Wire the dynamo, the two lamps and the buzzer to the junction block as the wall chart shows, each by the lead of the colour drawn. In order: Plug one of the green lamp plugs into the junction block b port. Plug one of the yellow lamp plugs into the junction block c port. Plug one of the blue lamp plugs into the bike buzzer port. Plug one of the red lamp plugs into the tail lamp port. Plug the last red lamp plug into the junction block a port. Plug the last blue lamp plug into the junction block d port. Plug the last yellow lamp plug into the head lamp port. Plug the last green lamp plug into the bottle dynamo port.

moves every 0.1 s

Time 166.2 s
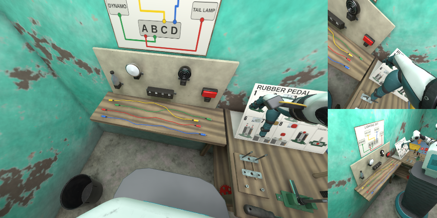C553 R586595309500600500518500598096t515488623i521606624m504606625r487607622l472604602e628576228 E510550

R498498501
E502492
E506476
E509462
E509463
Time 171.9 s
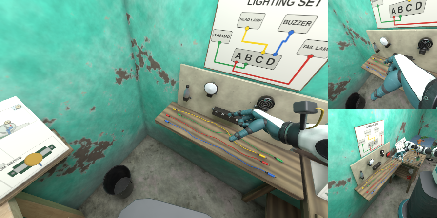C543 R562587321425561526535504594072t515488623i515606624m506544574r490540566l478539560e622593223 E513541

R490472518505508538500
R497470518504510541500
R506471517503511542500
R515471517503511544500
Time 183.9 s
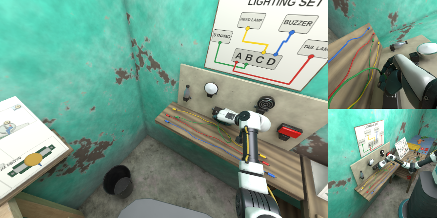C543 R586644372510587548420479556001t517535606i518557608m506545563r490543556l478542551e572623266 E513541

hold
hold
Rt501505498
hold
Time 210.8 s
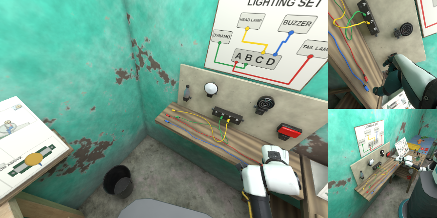C543 R617637310551585508531473591051t515502624i514592625m507543575r490540566l479539559e569637217 E513541

R507517488480516513500
R505518492480515511500
R502516496482512509500
R501514499487508506500
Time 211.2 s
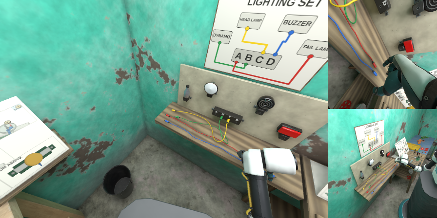C543 R619645304533591474552505585051t515502624i514592625m507543575r490540566l479539559e571636231 E513541

R500513499493505503500
R500509499497502502500
hold
hold
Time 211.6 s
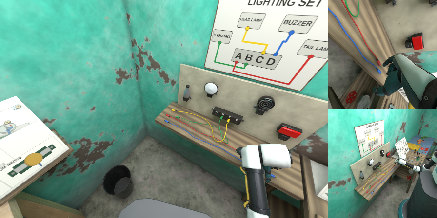C543 R620650303527589463557516581051t515502624i514592625m507543575r490540566l479539559e571636233 E513541

hold
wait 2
R498499500
hold
hold
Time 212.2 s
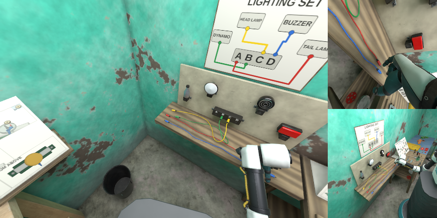C543 R619650303527589464557516581051t515502624i514592625m507543575r490540566l479539559e571636234 E513541

R498505500
R498512501
R498517500
R498517499
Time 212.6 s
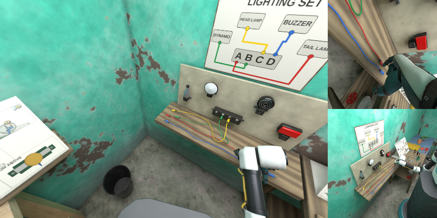C543 R619654304527589463557516581051t515502624i514592625m507543575r490540566l479539559e569637232 E513541

R498514499
R499509500
R499504501
R500501502
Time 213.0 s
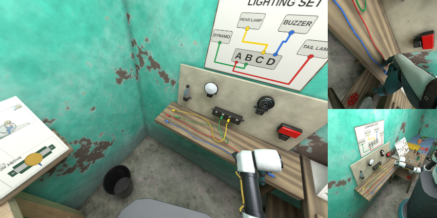C543 R619660304527589464557516581051t515502624i514592625m507543575r490540566l479539559e568637231 E513541

R503499504
R506498507
R507498510i501500500
R508498511
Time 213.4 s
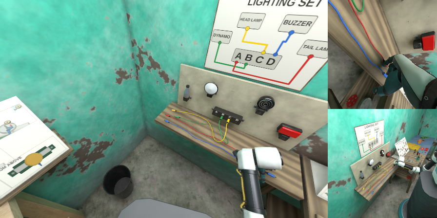C543 R621660306527589463557516581050t515502624i514592625m507543575r490540566l479539559e569636234 E513541

R507498510
R505498507
R503498504
hold
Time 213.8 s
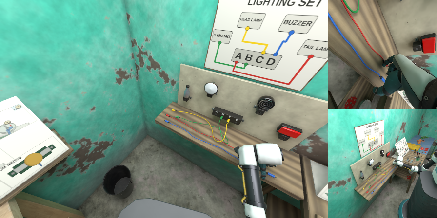C543 R624660310527589463557516581050t515502624i515591625m507543575r490540566l479539559e571635237 E513541

hold
hold
R499493498502500498500t500505497i499492491
R500488497504500496500t501511489i501487482
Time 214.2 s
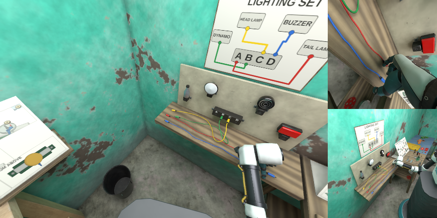C543 R624659310528589464557515581047t516504624i515588623m507543575r490540566l479539559e571635236 E513541

R503487494506500495500t500512483i501489484
R506490493506500496500t500509486i501491492
R509493491506500496500t500510492i501490498
R510496491506500496500t501510498i501488500
